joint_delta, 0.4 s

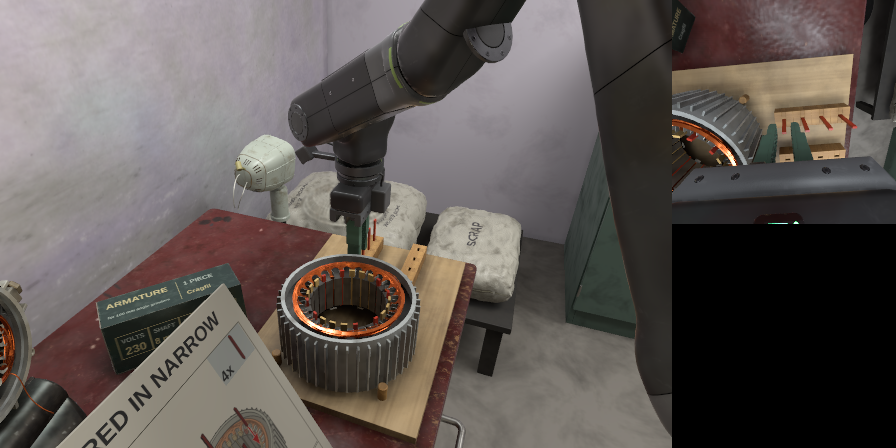R joints 1 44 75 0 60 -33, 614 -75 78, 0 0 -100, 52 -85 0, 18. Torso joints 361. Camera 143 311 495, 69 -50 -52, -59 -81 -1

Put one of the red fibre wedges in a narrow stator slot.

R500500500500501500482
